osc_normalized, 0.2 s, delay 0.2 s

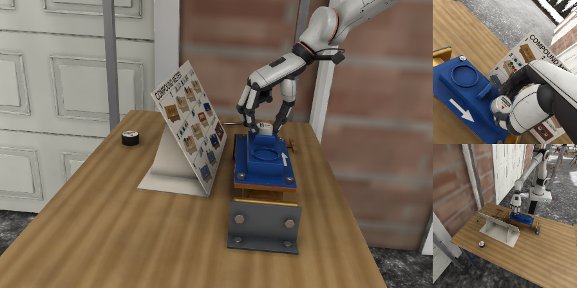R 612 -261 172, 1 -1 -100, 100 3 1, 36, tips 21 40 176, 33 96 177, 8 97 177, -15 61 79, -31 60 72. Base. Camera 874 636 516, -14 -91 -40, -99 12 6

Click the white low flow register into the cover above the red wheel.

[0.005, -0.002, 0.052, -0.001, 0.004, 0.000, 0.69, 0.000, 0.000, 0.000, 0.000, 0.000, 0.000, 0.000, 0.000, 0.000, 0.000, 0.000, 0.000, 0.000, 0.000, 0.000, 0.000, 0.000, 0.000]
